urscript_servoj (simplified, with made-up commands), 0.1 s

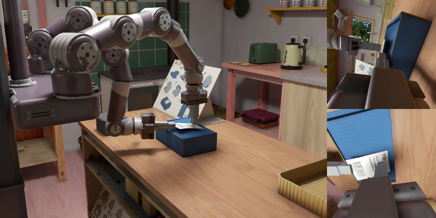R joints -19 72 -3 65 0 44 -69, 568 -15 103, 2 1 -100, 100 -4 2, 0. L joints -32 59 65 66 15 -97 -86, 474 1 94, 96 -29 -6, -7 -1 -100, 0. Torso joints 853. Base. Camera -184 -1110 516, 47 84 -26, 87 -49 -1
right: servoj([-0.3305, 1.2574, -0.0525, 1.1415, 0.0001, 0.7685, -1.1994])
right: rq_move(255)
left: servoj([-0.5538, 1.0373, 1.1289, 1.1585, 0.2607, -1.6864, -1.4946])
left: rq_move(255)
set_torso([0.853])
set_base([0.000, 0.000, 0.0000])

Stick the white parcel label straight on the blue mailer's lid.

right: servoj([-0.3305, 1.2948, -0.0469, 1.1129, 0.0002, 0.7539, -1.1995])
right: rq_move(254)
left: servoj([-0.5535, 1.0107, 1.1278, 1.1872, 0.2584, -1.6443, -1.4892])
